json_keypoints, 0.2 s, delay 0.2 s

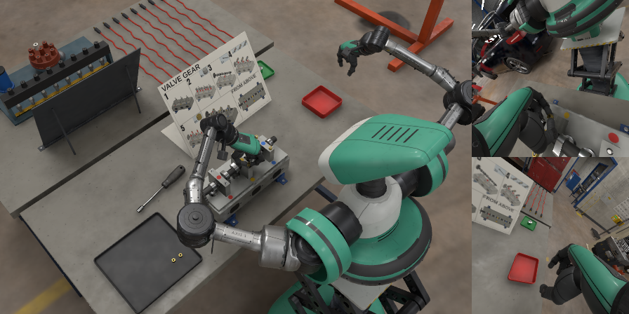R 472 -400 251, -1 0 -100, 97 -26 -1, 22, tips 15 21 124, 16 72 125, 6 44 74, -10 40 66, -21 39 60. L 429 88 155, -1 1 -100, 58 81 1, 0, tips 17 -35 106, 19 -56 108, 7 -43 67, -10 -40 59, -21 -40 54. Base. Camera -257 697 1404, 47 -38 -80, -65 -76 -2
{"right": {"points": [472.7, -400.1, 371.5, 451.5, -394.6, 251.6, 492.4, -405.5, 251.4], "thumb": [15.2, 20.7, 124.3], "index": [15.6, 72.4, 125.1], "middle": [6.1, 43.7, 74.0], "ring": [-9.6, 39.8, 66.3], "little": [-20.8, 39.1, 60.0]}, "left": {"points": [430.2, 86.4, 274.8, 435.0, 96.2, 154.9, 423.4, 79.9, 154.7], "thumb": [17.1, -35.0, 105.8], "index": [18.7, -56.0, 107.7], "middle": [6.8, -43.3, 67.4], "ring": [-10.1, -40.2, 59.5], "little": [-21.5, -39.9, 54.3]}, "base": [0.0, 0.0, 0.000]}

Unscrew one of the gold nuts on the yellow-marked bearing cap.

{"right": {"points": [472.5, -400.2, 371.4, 451.3, -394.9, 251.6, 492.2, -405.7, 251.3], "thumb": [15.2, 20.8, 124.3], "index": [15.6, 72.5, 125.1], "ring": [-9.7, 39.7, 66.2], "little": [-20.6, 39.1, 60.1]}, "left": {"points": [431.2, 89.3, 275.9, 427.8, 99.0, 155.9, 433.1, 79.7, 155.9], "thumb": [18.2, -41.2, 102.9], "index": [19.6, -49.4, 104.2], "middle": [6.8, -44.3, 63.4], "ring": [-10.0, -41.6, 56.7], "little": [-21.3, -41.5, 51.3]}, "base": [0.1, -0.1, 0.000]}
